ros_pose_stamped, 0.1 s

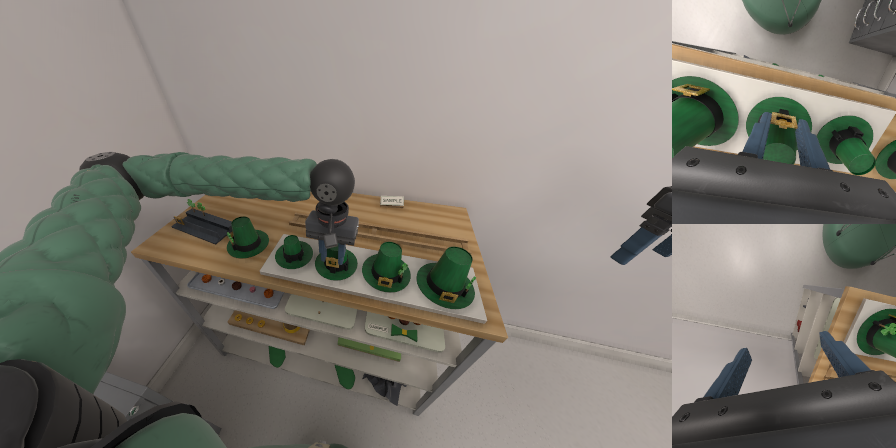R 551 -455 216, 0 0 -100, -42 91 0, 89. L 507 122 94, -3 0 -100, 0 100 0, 33. Base. Head 14 39. Camera 143 18 518, 74 19 -64, 25 -97 0
right_pose: {position: {x: 0.5511, y: -0.4547, z: 0.2158}, orientation: {x: 0.216, y: -0.976, z: -0.001, w: 0.001}}
right_gripper: {position: 0.0892}
left_pose: {position: {x: 0.5075, y: 0.1218, z: 0.0942}, orientation: {x: -0.002, y: -1.000, z: -0.002, w: 0.013}}
left_gripper: {position: 0.0331}
base: {forward: 0.0000, left: 0.0000, turn_left: 0.000}
head: {pan: 0.249, tilt: 0.687}

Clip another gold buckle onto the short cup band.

right_pose: {position: {x: 0.5509, y: -0.4546, z: 0.2160}, orientation: {x: 0.216, y: -0.976, z: -0.001, w: 0.001}}
left_pose: {position: {x: 0.5078, y: 0.1239, z: 0.0931}, orientation: {x: -0.002, y: -1.000, z: -0.002, w: 0.013}}
left_gripper: {position: 0.0293}
head: {pan: 0.251, tilt: 0.688}
